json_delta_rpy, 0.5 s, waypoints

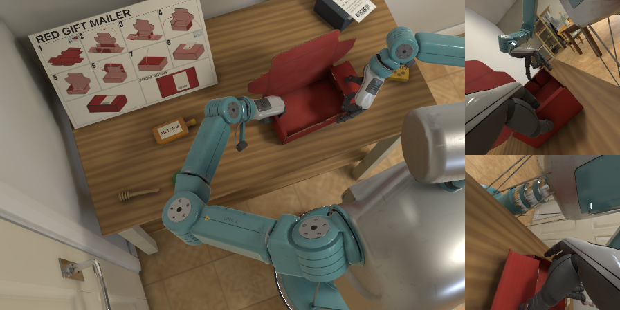R 401 -76 851, 38 36 -85, -79 61 -9, 71, tips 15 -11 122, 15 106 124, 6 44 74. L 442 111 825, 1 -22 -97, 0 97 -22, 1, tips 15 -35 125, 16 -56 125, 6 -45 63. Base. Camera 41 438 2139, 26 -13 -96, -42 -91 1

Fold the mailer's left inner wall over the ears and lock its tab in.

{"right": {"position": {"x": -1.8, "y": 1.0, "z": -6.6}, "rotation": {"roll": 0.5, "pitch": 1.5, "yaw": 0.4}, "grip": 0.70, "thumb": {"thumb_x": 5.0, "thumb_y": 3.4, "thumb_z": 0.5}, "index": {"index_x": 0.0, "index_y": 0.3, "index_z": 0.6}, "middle": {"middle_x": 0.0, "middle_y": 0.0, "middle_z": -0.4}}, "left": {"position": {"x": -1.8, "y": 0.6, "z": 3.0}, "rotation": {"roll": 1.6, "pitch": 0.1, "yaw": 0.0}, "grip": 0.00, "thumb": {"thumb_x": -0.2, "thumb_y": -7.1, "thumb_z": -2.1}, "index": {"index_x": 1.0, "index_y": 4.3, "index_z": -1.4}, "middle": {"middle_x": -0.1, "middle_y": 0.7, "middle_z": 1.1}}, "base": {"forward": 0.0, "left": -0.1, "turn_left": 0.0}}
